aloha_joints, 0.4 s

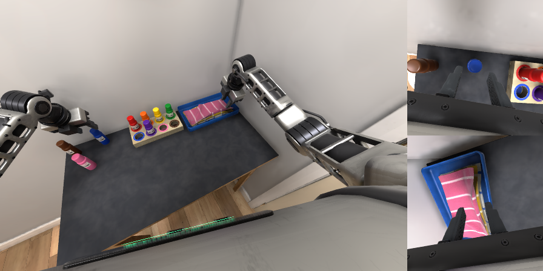R joints 44 23 -31 75 -144 88 -83, 580 -223 875, 28 7 -96, -93 -24 -29, 36. L joints 33 48 -29 91 45 -80 29, 529 368 889, 39 5 -92, 15 -99 0, 46. Torso joints 451. Base. Head -12 55. Camera 111 -15 1313, 56 -12 -82, -21 -98 0
[0.568, 0.844, -0.503, 1.592, 0.783, -1.397, 0.498, 0.42, 0.762, 0.401, -0.538, 1.307, -2.517, 1.541, -1.452, 0.33, 0.451, 0.000, 0.000, 0.000, -0.208, 0.960]

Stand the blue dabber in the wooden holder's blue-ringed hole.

[0.570, 0.828, -0.512, 1.564, 0.770, -1.380, 0.491, 0.42, 0.762, 0.401, -0.538, 1.307, -2.517, 1.541, -1.452, 0.33, 0.451, 0.000, 0.000, 0.000, -0.209, 0.960]
